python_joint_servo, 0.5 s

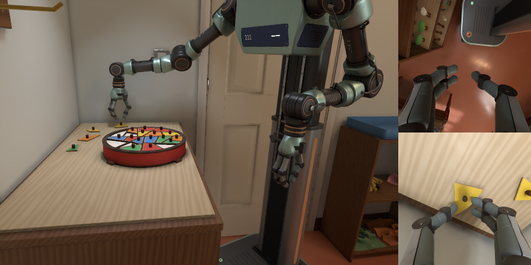R joints 29 41 45 35 -83 -40, 480 -610 62, 0 0 -100, 98 21 0, 25, tips 0 -21 145, 12 21 146, -12 20 147. L joints -45 -2 130 -2 -85 1, 179 231 18, 0 0 -100, -100 -4 0, 25, tips 0 21 145, 12 -20 147, -12 -20 147. Torso joints 849. Base. Camera 791 722 382, -49 -83 -29, -87 50 3
right.servo_j([0.502, 0.716, 0.789, 0.615, -1.443, -0.700])
right.gripper.move(0.025)
right.move_thumb(0.000, -0.021, 0.145)
right.move_index(0.012, 0.021, 0.146)
right.move_middle(-0.012, 0.020, 0.147)
left.servo_j([-0.781, -0.040, 2.264, -0.026, -1.483, 0.010])
left.gripper.move(0.025)
left.move_thumb(0.000, 0.021, 0.145)
left.move_index(0.012, -0.020, 0.147)
left.move_middle(-0.012, -0.020, 0.147)
torso.move(0.849)
base.move(0.000, 0.000, 0.000)

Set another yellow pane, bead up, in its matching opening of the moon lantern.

right.servo_j([0.530, 0.692, 0.712, 0.590, -1.394, -0.728])
right.gripper.move(0.015)
right.move_thumb(0.000, -0.016, 0.145)
right.move_index(0.012, 0.016, 0.146)
right.move_middle(-0.012, 0.015, 0.147)
left.gripper.move(0.024)
left.move_middle(-0.012, -0.021, 0.147)
